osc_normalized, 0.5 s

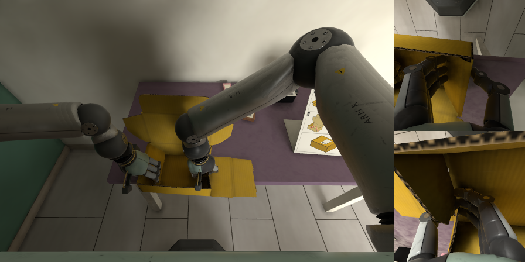R 422 -29 18, 10 -15 -98, 5 99 -14, 0, tips 0 -7 141, 23 -2 142, 0 5 144, -23 2 144. L 398 183 54, 8 -15 -99, 7 99 -15, 41, tips 0 29 144, 23 -32 147, 0 -30 146, -23 -30 147. Base. Head 0 52. Camera 128 2 659, 61 0 -79, 0 -100 0

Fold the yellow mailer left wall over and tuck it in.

[0.000, 0.000, 0.000, 0.000, 0.000, 0.000, 1.00, 0.000, 0.000, 0.000, 0.000, 0.000, 0.000, 0.000, 0.000, 0.000, 0.000, 0.000, 0.000, 0.005, 0.041, -0.077, 0.000, 0.000, 0.000, 0.52, 0.000, -0.024, -0.003, 0.000, 0.016, -0.003, 0.000, 0.022, 0.000, 0.000, 0.021, -0.003, 0.000, 0.000, 0.000, 0.000, 0.000]
